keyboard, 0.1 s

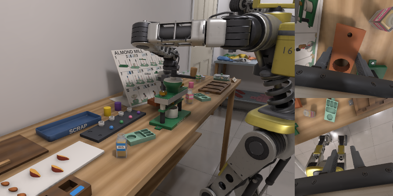R 422 102 1103, 0 100 0, 64 0 77, 34. L 110 328 1052, 0 100 0, 71 0 -70, 58. Base. Camera 1193, 0 31 95, 100 0 0

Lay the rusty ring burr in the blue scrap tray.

L> r20 w1 x10
